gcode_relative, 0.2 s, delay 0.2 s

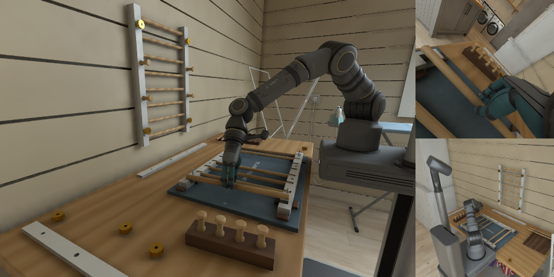R 392 435 52, -2 0 -100, -1 100 0, 11, tips 13 27 105, 18 50 105, 3 51 105. Base. Camera 211 922 309, 45 -86 -24, -88 -47 0

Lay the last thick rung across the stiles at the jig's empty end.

G91 G1 X2.4 Y-0.1 Z-2.1 A-0.2 B0.4 C0.1 S0.0
